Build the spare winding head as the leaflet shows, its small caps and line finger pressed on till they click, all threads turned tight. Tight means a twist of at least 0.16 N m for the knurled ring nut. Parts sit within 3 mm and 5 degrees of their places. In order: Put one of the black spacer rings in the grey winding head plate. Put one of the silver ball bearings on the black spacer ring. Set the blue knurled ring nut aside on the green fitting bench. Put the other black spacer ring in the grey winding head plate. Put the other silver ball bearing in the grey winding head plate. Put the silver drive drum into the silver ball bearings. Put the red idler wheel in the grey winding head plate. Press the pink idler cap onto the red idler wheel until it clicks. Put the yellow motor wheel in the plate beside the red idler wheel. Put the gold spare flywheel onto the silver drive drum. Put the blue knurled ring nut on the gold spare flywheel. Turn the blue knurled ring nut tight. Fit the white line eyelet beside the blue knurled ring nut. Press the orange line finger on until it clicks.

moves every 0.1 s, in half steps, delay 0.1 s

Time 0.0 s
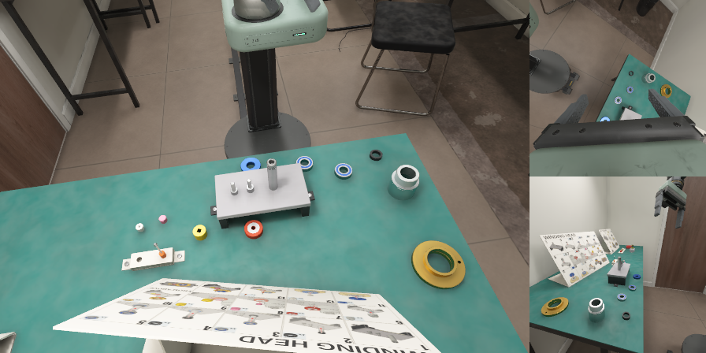C553 R512580411549587499560465428110e488498496

hold
B505500500
B517500500
B528500500
B530500500
B519499500
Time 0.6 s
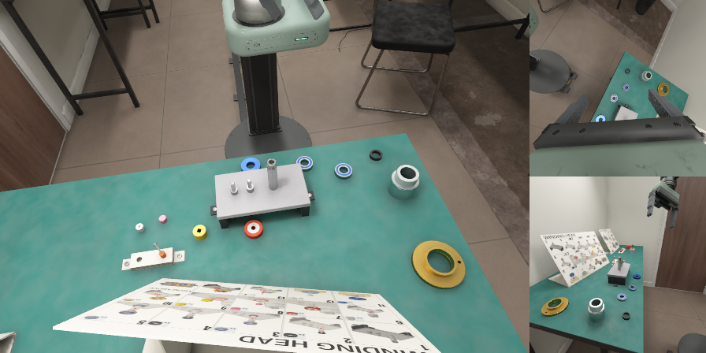C553 R514580401549587499560465428110e489498486

hold
hold
hold
hold
hold
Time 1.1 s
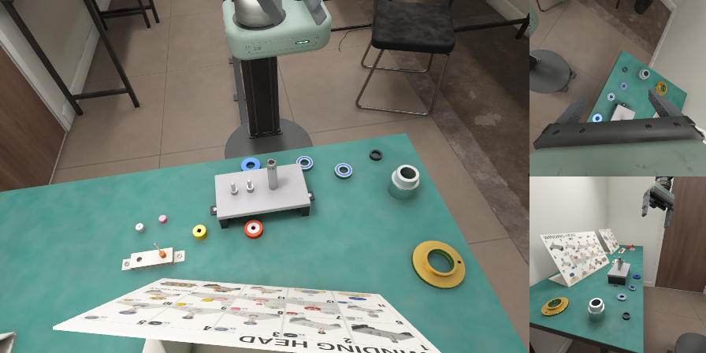C553 R514580400549587499560465428110e489498485

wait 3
R500502500498498501500
R500510500495494505500
R502518499492490508500
R501524498487486512500
R501532498484480517500
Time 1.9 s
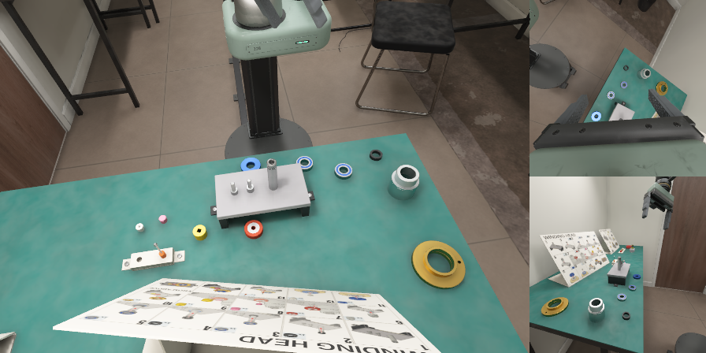C553 R514584399544590497567465434110e490498485

R501536498481474520500e515500502
R501540496475468523500e520500505
R503540495472462526500e519498507
R504538493471458529500e514498506
R506538490469452529500e515500508
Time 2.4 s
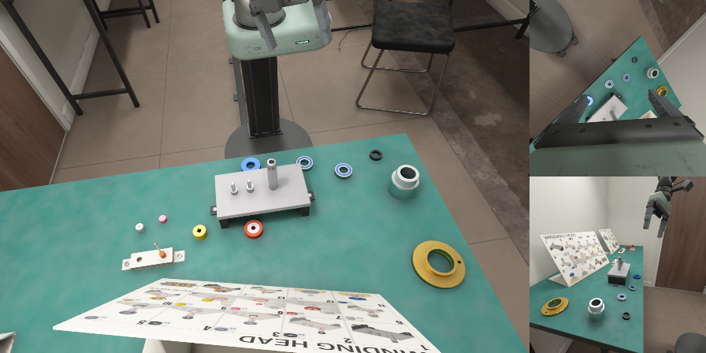C553 R514594398526596486591471469110e494497486

R508534492469448529500e515500510
R514528492467446532500e515498510
R518524491467442532500e514498513
R525520491469442529500e511500511
R527514493468442527500e510498512
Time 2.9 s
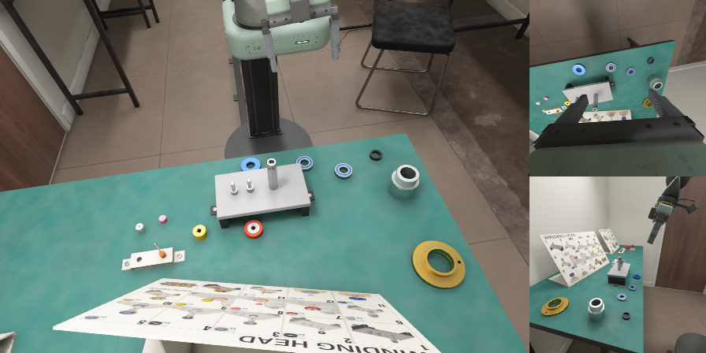C553 R518602395511594468598496521110e498497489

R532508495470444525500e510498514
R535506499473446522500e510498512
R535504501475452522500
R534502503478458519500
R533500505481462514500
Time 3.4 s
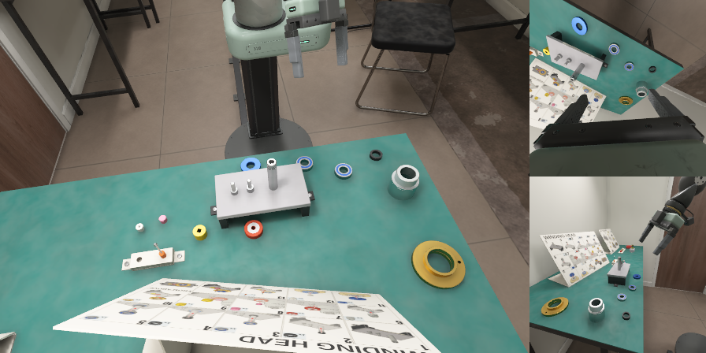C553 R527604395512586450573527563110e500497492

R528500505484468511500
R522500504488476510500
R516500504493486506500
R507500502496494501500
R502500501498498501500
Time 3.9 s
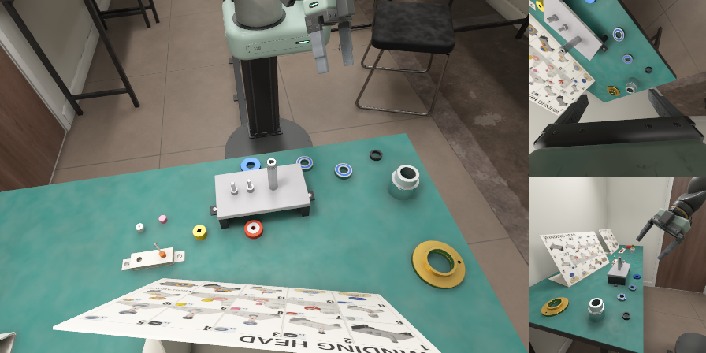C553 R534604396517581443554540574110e500497493

R500500500
hold
hold
R500502500
R499506498499498502500
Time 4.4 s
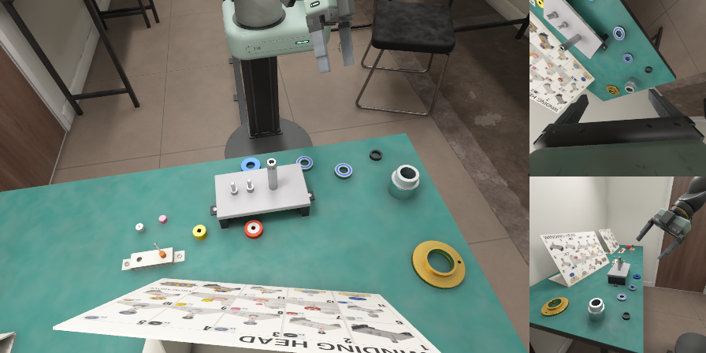C553 R534604396517580443554541574110e500497493

R501510496498494507500
R504518491495488512500
R505524486492482517500
R504532484491478521500
R505538482489472526500
